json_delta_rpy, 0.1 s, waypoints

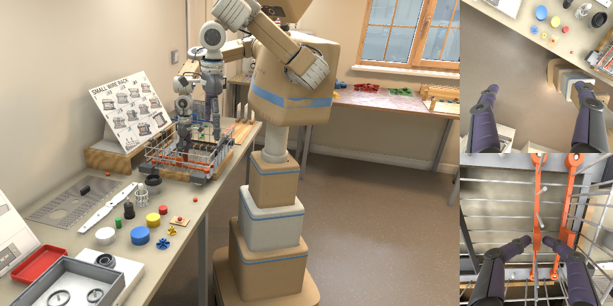R 402 -74 75, 3 6 -100, 50 86 6, 18, tips 0 -17 145, 0 18 147. L 370 423 396, 0 0 -100, 0 -100 0, 126, tips 0 75 146, 0 -74 147. Base. Camera 522 1272 725, -21 -88 -43, -97 22 3

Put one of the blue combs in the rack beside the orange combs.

{"right": {"position": {"x": 0.0, "y": 0.2, "z": 17.3}, "grip": 0.16, "thumb": {"thumb_x": 0.0, "thumb_y": -2.3, "thumb_z": 1.1}, "index": {"index_x": 0.0, "index_y": 0.5, "index_z": 0.0}}, "left": {"position": {"x": 0.0, "y": -0.5, "z": 0.1}, "rotation": {"roll": 0.1, "pitch": -0.1, "yaw": 0.0}}, "base": {"forward": 0.1, "left": -0.6, "turn_left": 0.0}}
